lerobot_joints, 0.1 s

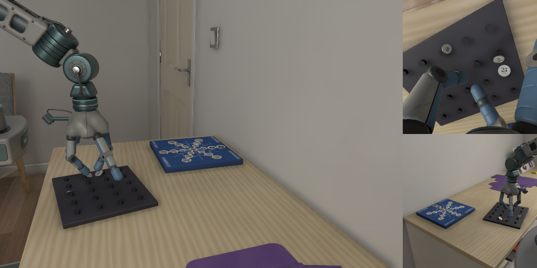R joints 118 -99 28 105 -1 46 -44, 356 -270 68, 2 0 -100, 90 43 2, 13, tips 0 -16 158, 124 0 138, 0 16 157, -124 0 138. Torso joints 551. Base. Camera 321 -1077 403, 38 88 -29, 92 -39 3
{"j1.pos": 117.9, "j2.pos": -99.3, "j3.pos": 27.9, "j4.pos": 104.8, "j5.pos": -0.5, "j6.pos": 46.4, "j7.pos": -43.5, "grip.pos": 8, "thumb_x.pos": 0.0, "thumb_y.pos": -16.0, "thumb_z.pos": 157.5, "index_x.pos": 124.0, "index_y.pos": 0.0, "index_z.pos": 138.1, "middle_x.pos": 0.0, "middle_y.pos": 15.7, "middle_z.pos": 157.1, "ring_x.pos": -123.9, "ring_y.pos": 0.0, "ring_z.pos": 138.2, "t1.pos": 551.3, "forward.pos": 0.0, "left.pos": 0.0, "turn_left.pos": 0.0}

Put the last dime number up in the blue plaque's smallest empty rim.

{"j1.pos": 121.2, "j2.pos": -98.0, "j3.pos": 25.6, "j4.pos": 108.7, "j5.pos": 0.4, "j6.pos": 45.8, "j7.pos": -49.8, "grip.pos": 8, "thumb_x.pos": 0.0, "thumb_y.pos": -16.6, "thumb_z.pos": 157.4, "index_x.pos": 123.5, "index_y.pos": 0.0, "index_z.pos": 138.3, "middle_x.pos": 0.0, "middle_y.pos": 15.6, "middle_z.pos": 157.1, "ring_x.pos": -124.0, "ring_y.pos": 0.0, "ring_z.pos": 138.4, "t1.pos": 551.1, "forward.pos": 0.1, "left.pos": 0.0, "turn_left.pos": 0.0}
